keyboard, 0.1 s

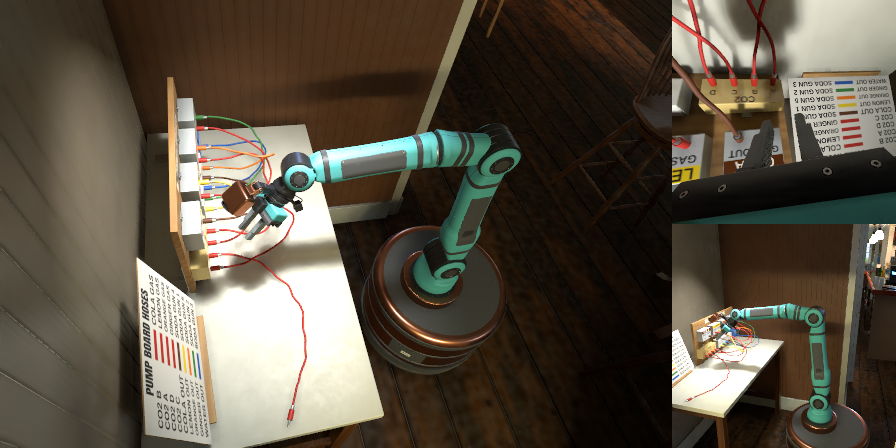R -123 1000 678, -57 73 -37, 56 1 -83, 28. Camera 1229, 10 81 58, 99 -12 0

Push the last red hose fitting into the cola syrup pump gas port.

> d9 f7 s21 i1 q3
